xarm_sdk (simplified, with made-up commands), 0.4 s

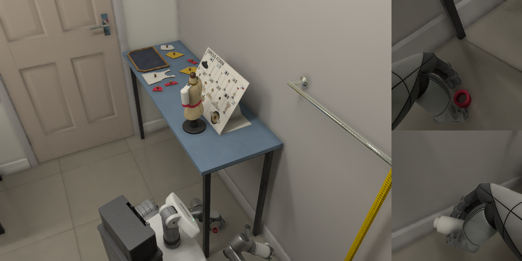R 559 -111 250, 46 19 -87, 41 -91 2, 28, tips 15 27 134, 26 71 136, 7 72 135, -11 47 60. L 551 270 28, -8 -16 -98, -89 45 0, 50, tips 13 -18 134, 26 -84 135, 7 -84 135, -11 -44 71. Base. Camera -345 -645 1916, 49 59 -64, 77 -64 -1
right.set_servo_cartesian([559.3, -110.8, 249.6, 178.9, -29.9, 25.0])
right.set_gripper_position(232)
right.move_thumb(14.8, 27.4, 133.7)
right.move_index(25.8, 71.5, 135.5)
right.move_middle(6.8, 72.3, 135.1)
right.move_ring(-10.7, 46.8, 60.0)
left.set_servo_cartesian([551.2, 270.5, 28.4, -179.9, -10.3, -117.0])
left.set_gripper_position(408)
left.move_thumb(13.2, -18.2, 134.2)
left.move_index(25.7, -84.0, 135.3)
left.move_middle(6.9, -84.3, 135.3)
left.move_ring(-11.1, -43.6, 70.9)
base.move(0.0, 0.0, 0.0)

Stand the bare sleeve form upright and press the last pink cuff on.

right.set_servo_cartesian([559.3, -110.8, 249.7, 178.9, -29.9, 25.0])
right.set_gripper_position(109)
right.move_thumb(12.8, 53.4, 125.6)
right.move_index(23.7, 57.0, 131.3)
right.move_middle(6.0, 60.2, 130.3)
right.move_ring(-10.6, 46.2, 60.2)
left.set_servo_cartesian([550.4, 268.9, 16.9, -179.9, -10.2, -117.0])
left.set_gripper_position(364)
left.move_thumb(13.4, -22.2, 133.7)
left.move_index(25.7, -81.2, 135.3)
left.move_middle(6.9, -81.7, 135.1)
left.move_ring(-11.1, -43.6, 71.0)
base.move(0.0, -0.1, 0.0)
